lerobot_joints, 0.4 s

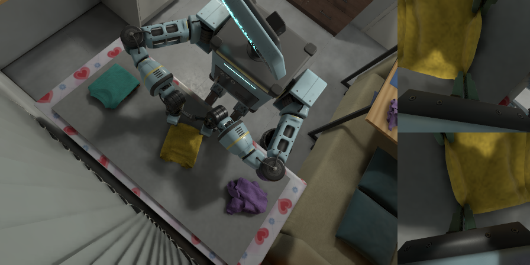R joints 104 40 -97 121 82 -75 -29, 395 -114 46, 4 14 -99, 93 36 9, 6. L joints 100 20 -94 123 72 -86 34, 345 15 51, 14 -9 -99, -93 -35 -10, 6. Torso joints 471. Base. Camera 708 81 1086, -32 -7 -95, -62 77 16
{"right_j1.pos": 104.2, "right_j2.pos": 39.6, "right_j3.pos": -96.9, "right_j4.pos": 120.8, "right_j5.pos": 81.6, "right_j6.pos": -75.1, "right_j7.pos": -29.4, "right_grip.pos": 5, "left_j1.pos": 100.5, "left_j2.pos": 20.1, "left_j3.pos": -93.7, "left_j4.pos": 123.2, "left_j5.pos": 71.8, "left_j6.pos": -85.6, "left_j7.pos": 34.1, "left_grip.pos": 5, "t1.pos": 471.1, "forward.pos": 0.0, "left.pos": 0.0, "turn_left.pos": 0.0}

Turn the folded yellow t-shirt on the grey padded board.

{"right_j1.pos": 104.9, "right_j2.pos": 42.7, "right_j3.pos": -97.8, "right_j4.pos": 118.7, "right_j5.pos": 86.5, "right_j6.pos": -75.8, "right_j7.pos": -47.7, "right_grip.pos": 0, "left_j1.pos": 98.2, "left_j2.pos": 11.9, "left_j3.pos": -92.4, "left_j4.pos": 119.8, "left_j5.pos": 72.0, "left_j6.pos": -88.8, "left_j7.pos": 51.1, "left_grip.pos": 0, "t1.pos": 472.2, "forward.pos": 0.0, "left.pos": 0.0, "turn_left.pos": 0.0}
